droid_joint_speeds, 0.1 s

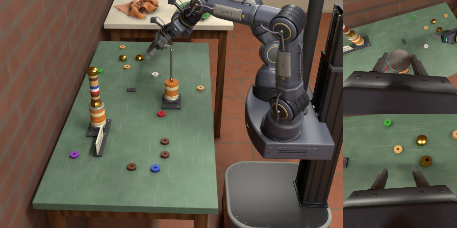R joints 1 27 -10 95 -9 16 -12, 620 -299 833, 65 4 -76, 6 -100 -1, 61. L joints -43 14 -12 87 -20 50 9, 517 30 1053, 59 -28 -76, -43 -90 0, 56. Torso joints 343. Base. Camera 429 1582 1760, 4 -83 -56, -100 -4 0

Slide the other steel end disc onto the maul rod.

[0.26, 0.35, -0.07, -0.65, 0.10, 0.19, 0.05, 0.45, -0.11, 0.01, 0.00, 0.20, -0.13, -0.15, 0.23, 0.58, 0.000, 0.000, 0.000, 0.00]
